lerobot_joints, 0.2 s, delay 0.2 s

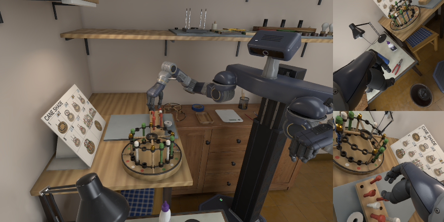R joints 89 82 -57 106 91 -87 -1, 411 -383 167, 1 1 -100, 97 25 1, 28, tips 15 25 125, 23 68 125, 6 68 126, -10 41 66, -21 40 59. L joints 101 83 -30 121 126 -105 0, 248 299 231, 0 -1 -100, -82 57 0, 7, tips 15 -31 125, 15 -62 125, 6 -44 74, -10 -41 66, -21 -39 59. Torso joints 559. Base. Camera 892 497 639, -48 -76 -44, -85 52 3
{"right_j1.pos": 89.5, "right_j2.pos": 81.5, "right_j3.pos": -56.6, "right_j4.pos": 105.6, "right_j5.pos": 91.0, "right_j6.pos": -86.7, "right_j7.pos": -0.6, "right_grip.pos": 29, "right_thumb_x.pos": 15.1, "right_thumb_y.pos": 25.5, "right_thumb_z.pos": 124.6, "right_index_x.pos": 23.4, "right_index_y.pos": 68.2, "right_index_z.pos": 125.3, "right_middle_x.pos": 5.9, "right_middle_y.pos": 68.3, "right_middle_z.pos": 125.5, "right_ring_x.pos": -9.8, "right_ring_y.pos": 40.7, "right_ring_z.pos": 66.3, "right_little_x.pos": -21.0, "right_little_y.pos": 39.5, "right_little_z.pos": 59.4, "left_j1.pos": 101.2, "left_j2.pos": 83.3, "left_j3.pos": -30.2, "left_j4.pos": 121.5, "left_j5.pos": 125.7, "left_j6.pos": -105.3, "left_j7.pos": -0.4, "left_grip.pos": 7, "left_thumb_x.pos": 15.0, "left_thumb_y.pos": -31.1, "left_thumb_z.pos": 124.5, "left_index_x.pos": 15.3, "left_index_y.pos": -62.3, "left_index_z.pos": 125.4, "left_middle_x.pos": 6.5, "left_middle_y.pos": -43.6, "left_middle_z.pos": 74.4, "left_ring_x.pos": -10.2, "left_ring_y.pos": -40.5, "left_ring_z.pos": 65.8, "left_little_x.pos": -21.5, "left_little_y.pos": -38.7, "left_little_z.pos": 59.2, "t1.pos": 559.1, "forward.pos": 0.0, "left.pos": 0.0, "turn_left.pos": 0.0}

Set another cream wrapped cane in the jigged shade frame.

{"right_j1.pos": 96.7, "right_j2.pos": 79.2, "right_j3.pos": -54.6, "right_j4.pos": 101.6, "right_j5.pos": 84.2, "right_j6.pos": -89.6, "right_j7.pos": 1.6, "right_grip.pos": 29, "right_thumb_x.pos": 15.2, "right_thumb_y.pos": 25.4, "right_thumb_z.pos": 124.6, "right_index_x.pos": 23.4, "right_index_y.pos": 68.3, "right_index_z.pos": 125.3, "right_middle_x.pos": 5.8, "right_middle_y.pos": 69.2, "right_middle_z.pos": 125.5, "right_ring_x.pos": -9.8, "right_ring_y.pos": 40.7, "right_ring_z.pos": 66.3, "right_little_x.pos": -20.8, "right_little_y.pos": 39.5, "right_little_z.pos": 59.6, "left_j1.pos": 101.1, "left_j2.pos": 83.3, "left_j3.pos": -30.3, "left_j4.pos": 121.5, "left_j5.pos": 125.6, "left_j6.pos": -105.2, "left_j7.pos": -0.4, "left_grip.pos": 7, "left_thumb_x.pos": 15.0, "left_thumb_y.pos": -31.6, "left_thumb_z.pos": 124.9, "left_index_x.pos": 14.8, "left_index_y.pos": -62.6, "left_index_z.pos": 125.4, "left_middle_x.pos": 6.5, "left_middle_y.pos": -43.7, "left_middle_z.pos": 74.5, "left_ring_x.pos": -10.3, "left_ring_y.pos": -40.8, "left_ring_z.pos": 65.6, "left_little_x.pos": -21.2, "left_little_y.pos": -38.8, "left_little_z.pos": 59.2, "t1.pos": 559.5, "forward.pos": 0.0, "left.pos": 0.0, "turn_left.pos": 0.0}
